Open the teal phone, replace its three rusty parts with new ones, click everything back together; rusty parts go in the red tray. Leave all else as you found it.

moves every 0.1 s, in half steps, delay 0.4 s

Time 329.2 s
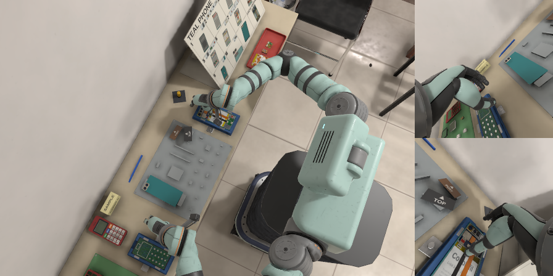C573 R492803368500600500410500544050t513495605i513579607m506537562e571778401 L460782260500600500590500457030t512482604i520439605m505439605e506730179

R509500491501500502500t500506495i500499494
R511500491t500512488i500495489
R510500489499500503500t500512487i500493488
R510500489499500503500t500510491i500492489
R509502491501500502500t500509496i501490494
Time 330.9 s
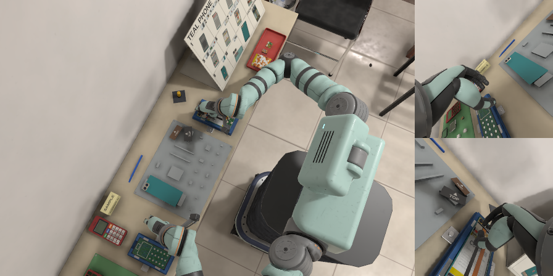C573 R497805362496600502410496544005t514526590i515551591m506537562e573781401 L460782260500600500590500457030t512482604i520439605m505439605e506730179

Rt500497502i499504502m500500501
hold
Rt500499501
hold
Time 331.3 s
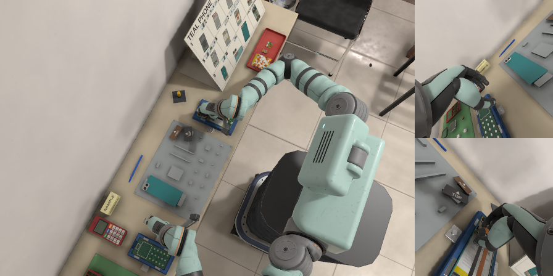C573 R497807361496600502410496544000t515530588i516546589m505537562e573782400 L460782260500600500590500457030t512482604i520439605m505439605e506730179

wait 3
R503500501
R503502503
R503502501
R503502501
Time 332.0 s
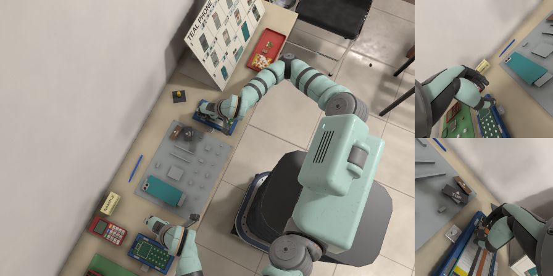C573 R497807361496600502410496544003t515528590i515550591m505537563e573782400 L460782260500600500590500457030t512482604i520439605m505439605e506730179

R503502501
hold
hold
Rt500500501
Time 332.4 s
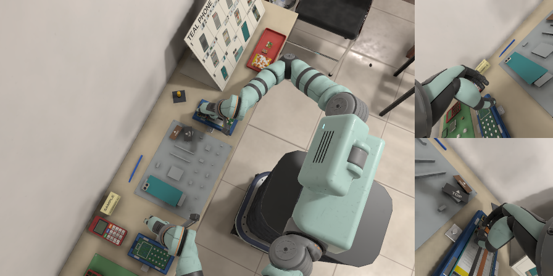C573 R497808362496600502410496544003t515528590i515550591m505537563e574782400 L460782260500600500590500457030t512482604i520439605m505439605e506730179

R502498499
R504498498
Rt500499501
hold
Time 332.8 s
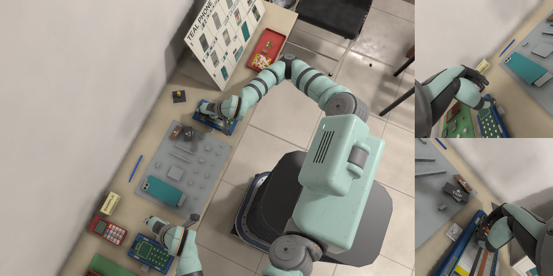C573 R497808362496600502410496544003t515528590i515550591m505537563e574783400 L460782260500600500590500457030t512482604i520439605m505439605e506730179

hold
Rt500496501i500503500
hold
Rt500495501
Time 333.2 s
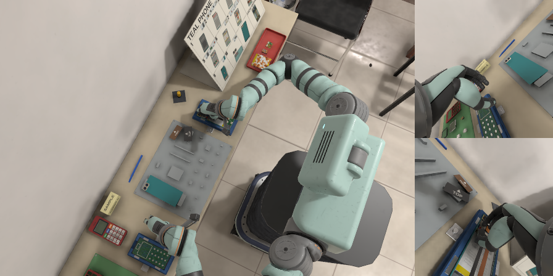C573 R497808361496600502410496544002t515529590i515550591m505537563e574783400 L460782260500600500590500457030t512482604i520439605m505439605e506730179

hold
hold
hold
hold
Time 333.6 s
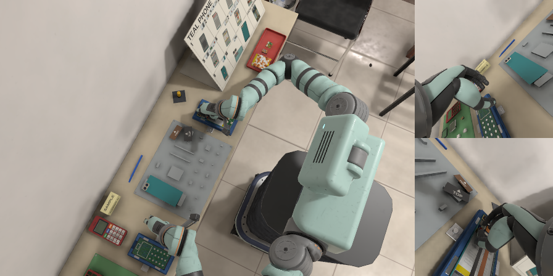C573 R497808361496600502410496544005t514527590i515553591m505537563e574783400 L460782260500600500590500457030t512482604i520439605m505439605e506730179

hold
hold
R503496501t500498502
R503494501
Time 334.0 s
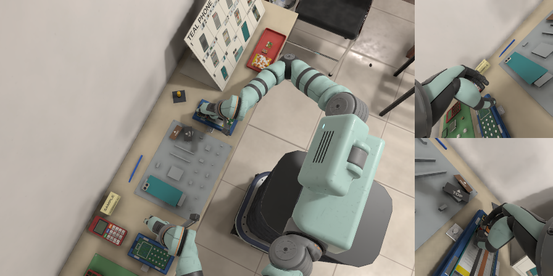C573 R497808361496600502410496544007t514526590i515553591m505537563e574783400 L460782260500600500590500457030t512482604i520439605m505439605e506730179

R501494502
hold
R500498500t500501500
R500500500t500501499
R503500501t500502499
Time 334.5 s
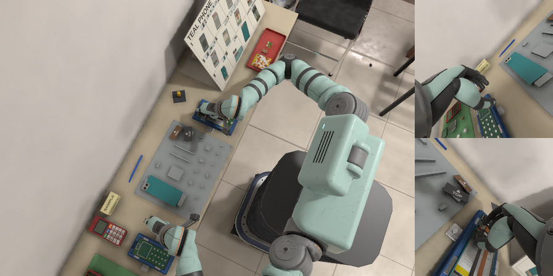C573 R497808362496600502410496544008t515524592i515553591m505537563e574783400 L460782260500600500590500457030t512482604i520439605m505439605e506730179

R504500500t500502499
hold
Rt500501499
hold
hold
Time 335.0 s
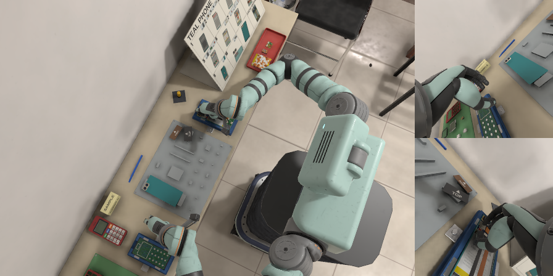C573 R497808362496600502410496544007t515525591i515553591m505537563e574783400 L460782260500600500590500457030t512482604i520439605m505439605e506730179

hold
hold
R501498502
hold
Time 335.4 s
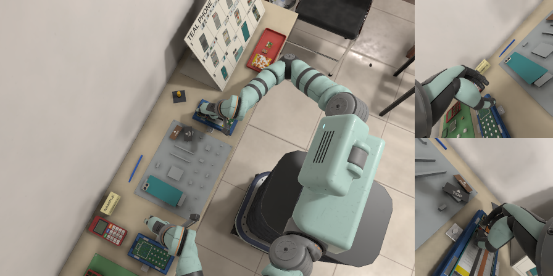C573 R497808362496600502410496544006t515526590i515553591m505537563e574783400 L460782260500600500590500457030t512482604i520439605m505439605e506730179

Rt500501500
hold
hold
Lt513487500i498487500m498513500
Lt514468491i497486501m499522489
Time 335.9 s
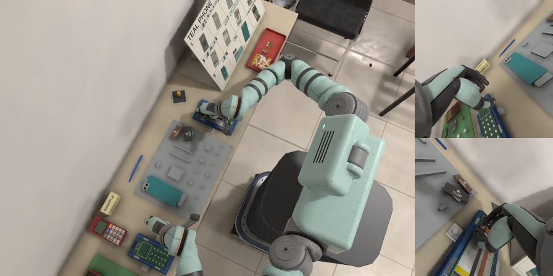C573 R497808362496600502410496544007t515526590i515553591m505537563e574783400 L460782260500600500590500457030t512482604i520439605m505439605e506730179

Rt500501500 Lt512461481i499474498m500522489
Lt504461472i501475495m500520486
Lt501476478i503475492m500516484
Li503479490m500514483
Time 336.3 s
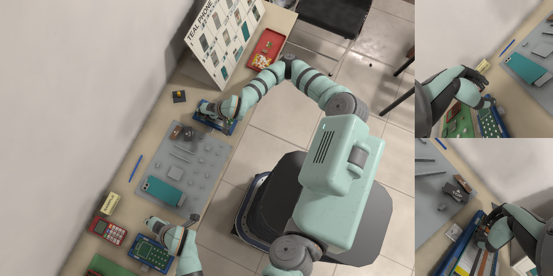C573 R497808362496600502410496544007t515526590i515553591m505537563e574783400 L460782260500600500590500457029t515480605i520436605m505441605e506730179

Rt500502500 Li502483489m501509485
Li501488490m501504488
Li501491492m500500491
Li501492492m500498492
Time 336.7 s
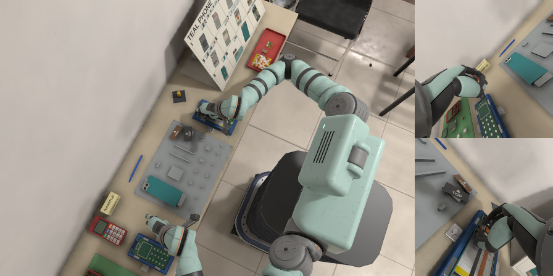C573 R497808362496600502410496544007t515526590i515553591m505537563e574783400 L460782260500600500590500457000t526436581i519405601m504469589e505730179

Rt500502500 Li501492492m500497493
Lm500497493
R500496500 Lm500497494
R500486500500496500500 Lm500496494
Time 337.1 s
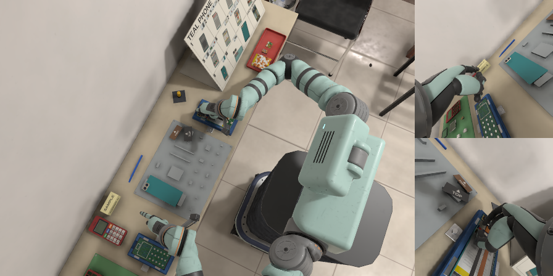C573 R497808362496600502410496544006t515526590i515553591m505537563e574783400 L460782260500600500590500457000t526432576i521389592m505477571e506730179

R500478500500492500500 Lm500496494
R500480500500482500500 Lm500495494
R502488499498470501500t500500499 Lm500495495
R503494501498464501500t500499500
